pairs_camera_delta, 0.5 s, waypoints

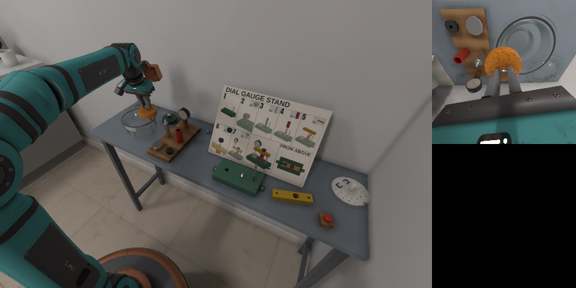R -303 -169 877, 5 61 79, -96 -18 21, 17. Camera 653, 0 -74 -68

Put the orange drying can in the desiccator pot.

position x=-55 y=+14 z=+39 rotation rx=+0.1 ry=-0.1 rz=+0.1 grip=-8
